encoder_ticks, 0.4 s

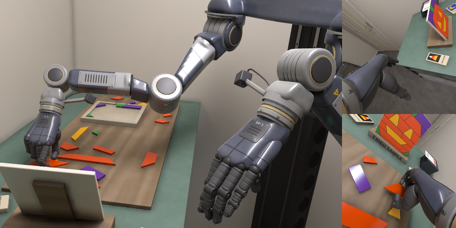R joints -7 61 58 49 -11 -86 -82, 644 -244 40, 0 0 -100, 67 74 0, 17, tips 17 24 107, 17 68 108, 6 44 68, -10 41 60, -21 40 55. L joints 52 55 -49 105 40 -98 20, 517 278 198, 0 0 -100, -100 0 0, 96, tips 15 12 123, 21 -106 124, 4 -106 125, -13 -107 122, -28 -104 102. Torso joints 621. Base. Camera 911 596 517, -58 -73 -35, -80 60 7
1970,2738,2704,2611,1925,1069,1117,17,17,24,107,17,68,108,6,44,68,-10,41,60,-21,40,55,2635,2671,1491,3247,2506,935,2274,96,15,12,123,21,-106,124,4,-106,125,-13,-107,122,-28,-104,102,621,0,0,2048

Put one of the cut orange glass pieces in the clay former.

1863,2655,2797,2919,1893,1067,1284,2,17,30,105,18,61,105,6,44,64,-10,42,57,-21,41,52,2635,2670,1490,3247,2505,936,2274,96,15,12,123,21,-106,124,4,-106,125,-13,-107,122,-28,-104,102,621,0,0,2048
